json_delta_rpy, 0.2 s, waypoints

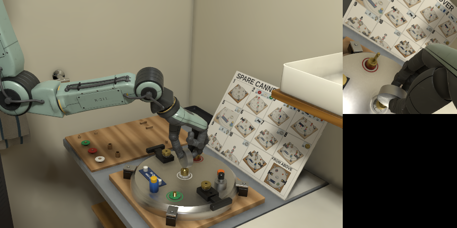R 206 -517 138, -1 0 -100, 55 -83 0, 15, tips 20 38 149, 31 72 150, 8 74 149, -14 52 68. Base. Camera -764 -607 696, 90 13 -41, 15 -99 3

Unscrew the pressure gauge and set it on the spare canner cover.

{"arm": {"position": {"x": 0.7, "y": -0.8, "z": -0.1}, "rotation": {"roll": 0.2, "pitch": -0.4, "yaw": 16.0}, "grip": 0.00, "thumb": {"thumb_x": 0.6, "thumb_y": 13.6, "thumb_z": -4.0}, "index": {"index_x": -1.4, "index_y": -9.0, "index_z": -2.9}, "middle": {"middle_x": -0.3, "middle_y": -6.2, "middle_z": -2.6}, "ring": {"ring_x": 0.0, "ring_y": 0.1, "ring_z": 0.0}}}
